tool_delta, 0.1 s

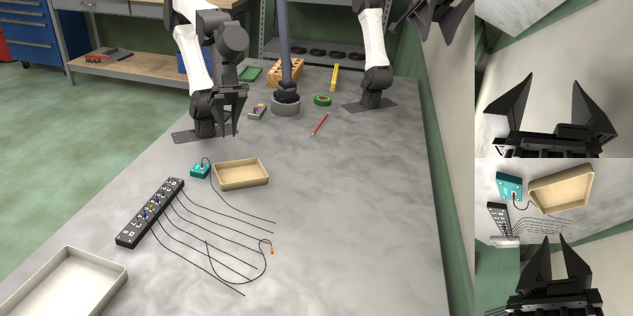R -18 420 739, 12 76 -64, 98 2 20, 22. L 499 245 910, 11 54 -84, 95 18 24, 75. Camera 542, 0 56 83, 100 -1 0

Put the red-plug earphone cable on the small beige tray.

R510493495509501512500
